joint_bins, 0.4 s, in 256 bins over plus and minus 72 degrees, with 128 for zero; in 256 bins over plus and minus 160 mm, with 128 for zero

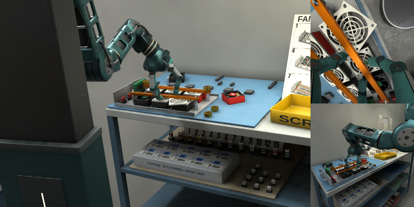R joints 1 7 98 -39 -85 -109, 464 -77 941, 11 -3 -99, -29 95 -6, 55, tips 0 -43 152, 19 11 153, -37 22 152. Torso joints 834. Base. Camera -895 -582 1444, 87 34 -35, 33 -94 -11

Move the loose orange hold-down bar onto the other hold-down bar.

129 134 121 130 122 123 95 128 128 128 128 128 128 128 128 128 128 128 128 128
